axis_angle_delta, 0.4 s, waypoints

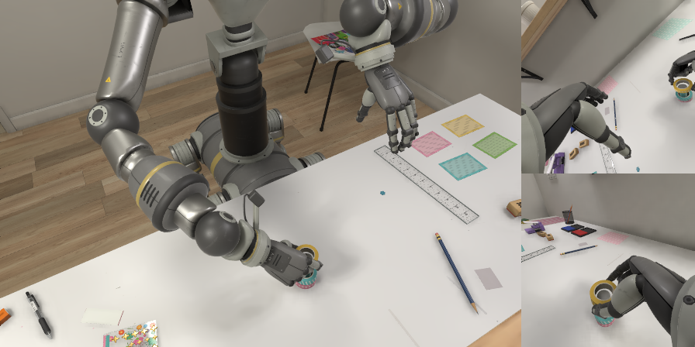R 655 -154 91, -24 60 -77, 93 36 -1, 28, tips 13 9 105, 12 62 105, 5 37 55, -8 35 50, -18 34 45. L 597 26 282, 0 0 -100, -100 0 0, 81, tips 13 10 103, 18 -89 104, 3 -90 105, -11 -90 102, -24 -88 86. Camera 968 -379 711, -64 29 -71, 46 88 -6

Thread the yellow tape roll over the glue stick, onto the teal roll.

right position: 0.0 0.0 -3.2; rotation: -0.25 -0.91 -0.32 0.1; gripper: 1.2; thumb: 0.0 0.6 0.0; index: 0.1 -0.5 0.0; middle: 0.0 0.0 0.0; ring: 0.0 0.0 0.0; little: 0.0 0.0 0.0
left position: 0.0 0.0 0.0
